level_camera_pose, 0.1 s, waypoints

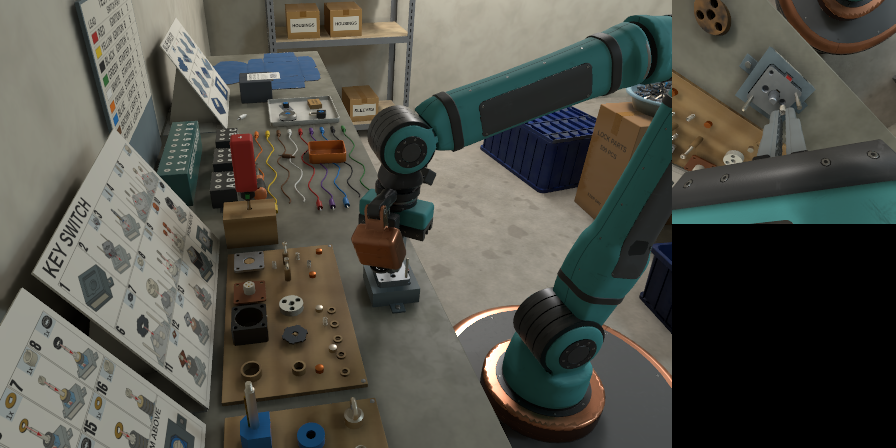R 90 525 698, -1 100 0, 89 1 -46, 7. Camera 596, -1 54 84, 100 1 0
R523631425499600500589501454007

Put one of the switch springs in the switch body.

R523633425499600500589501454000
